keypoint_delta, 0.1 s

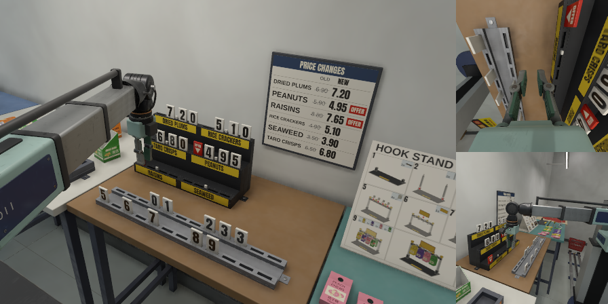R -237 488 870, 0 100 0, 49 0 87, 20. Base. Camera 612, 2 46 89, 100 -5 0

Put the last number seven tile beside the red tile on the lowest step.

R522504428500500500500500500 B500500500
